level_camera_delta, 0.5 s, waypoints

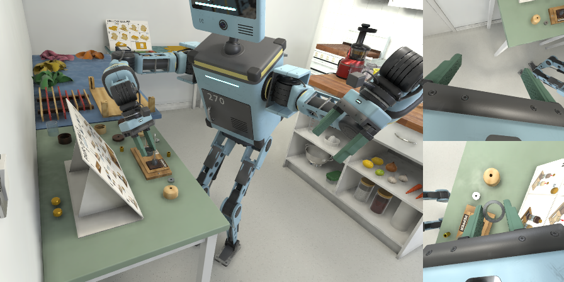R -165 528 837, 43 87 -24, -49 0 -87, 37. L 302 289 561, -51 86 -3, -6 0 100, 110. Base. Camera 678, 5 49 87, 99 -11 0

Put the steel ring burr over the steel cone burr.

R503437572500482499490 L500500500 B500500500
